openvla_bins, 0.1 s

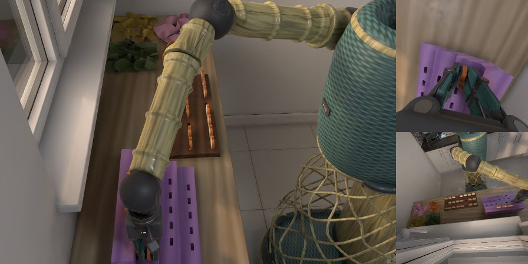R -123 290 1010, -1 72 70, -100 4 -5, 21. Camera 1026, 1 -72 -69

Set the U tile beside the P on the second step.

128 125 125 128 128 128 49
